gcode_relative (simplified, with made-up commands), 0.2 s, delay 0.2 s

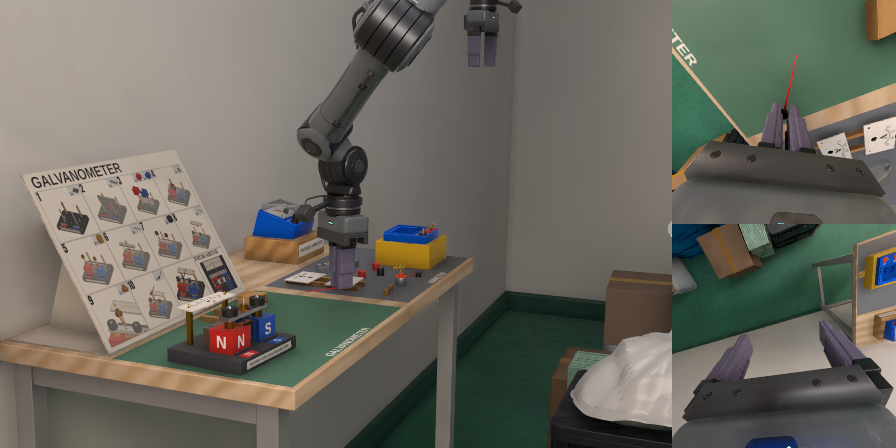R 392 -526 428, 0 0 -100, 0 100 0, 94. L 326 289 48, 0 1 -100, 88 -48 0, 11. Base. Camera -483 1720 452, 49 -85 -18, -87 -50 1

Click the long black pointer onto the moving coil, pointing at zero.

T2 G91 G1 X-2.1 Y46.1 Z12.7 A0.0 B0.0 C-8.9 S0.0
